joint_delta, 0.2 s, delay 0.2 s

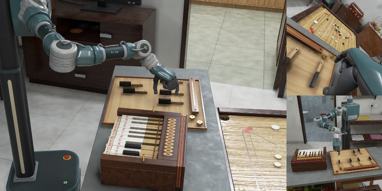R joints 61 67 -68 93 49 -56 49, 611 -377 141, 5 -3 -100, 97 -25 6, 49, tips 15 3 124, 15 91 125, 6 43 74, -10 40 66, -21 39 60. Torso joints 729. Base. Camera 310 -1855 960, 12 86 -49, 99 -12 2

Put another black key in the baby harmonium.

R454465463453436572552499t500500500i500500500m500500499r500500500l500500500 B500500500
